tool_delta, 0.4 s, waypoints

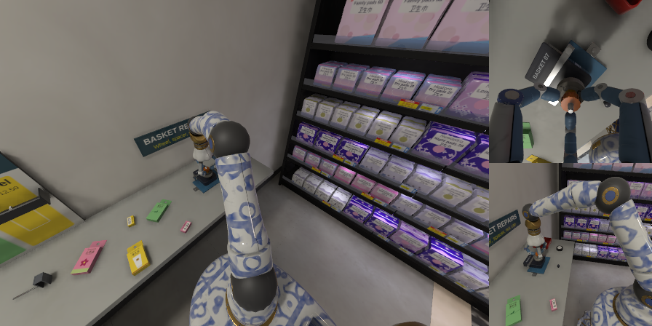R -191 570 592, 0 100 1, 78 1 -63, 36, tips 0 -26 132, 23 13 133, -23 13 132. Base. Camera 650, 0 66 75, 100 0 0

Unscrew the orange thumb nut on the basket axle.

R500500500500500503494t500504500i496498500m503498500 B500500500
